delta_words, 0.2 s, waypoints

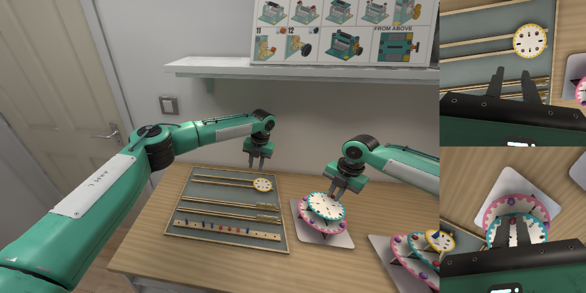R 413 488 409, 0 100 0, 59 0 -81, 12. L 150 462 543, 0 100 -1, 89 0 -45, 30. Base. Camera 610, 0 55 83, 100 0 0

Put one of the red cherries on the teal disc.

R right 0 tipaway 0 open 12 L right 0 B500500500
